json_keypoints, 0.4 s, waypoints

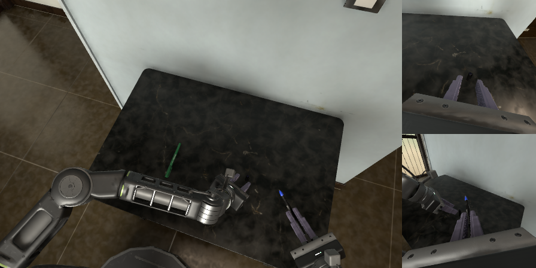R 496 -435 219, 72 51 -47, 66 -71 26, 9. L 585 -275 75, 60 -24 -76, -37 -93 1, 35. Camera 297 -273 1010, 40 18 -90, 33 -94 -4
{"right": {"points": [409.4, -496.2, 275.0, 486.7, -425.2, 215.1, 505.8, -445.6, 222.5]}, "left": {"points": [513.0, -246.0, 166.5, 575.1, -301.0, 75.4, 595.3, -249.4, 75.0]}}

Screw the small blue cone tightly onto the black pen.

{"right": {"points": [409.2, -496.7, 275.3, 489.5, -428.9, 216.6, 502.7, -443.0, 221.8]}, "left": {"points": [519.3, -250.4, 157.4, 581.8, -304.6, 66.2, 602.0, -253.0, 66.2]}}
